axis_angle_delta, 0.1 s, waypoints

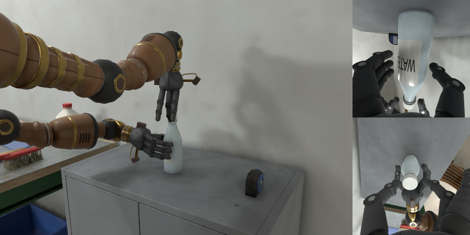R 738 -138 203, 0 0 -100, -92 -39 0, 48, tips 0 -34 145, 23 102 129, 0 32 147, -23 102 129. L 736 -132 93, 35 -91 -21, 93 36 0, 80, tips 0 50 145, 23 -47 146, 0 -47 146, -23 -47 146. Camera -28 -672 406, 81 55 -22, 56 -83 -1

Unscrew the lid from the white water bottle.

right position: 0.1 0.2 -0.2; rotation: -0.14 -0.27 0.95 0.2; gripper: 3.8; thumb: 0.0 0.5 0.0; index: 0.0 0.0 0.0; middle: 0.0 -0.5 0.0; ring: 0.0 0.0 0.0
left position: -0.1 0.0 0.0; rotation: -0.62 0.59 0.51 0.6; gripper: 6.9; thumb: 0.0 -0.6 0.0; index: 0.0 0.5 0.0; middle: 0.0 0.5 0.0; ring: 0.0 0.5 0.0
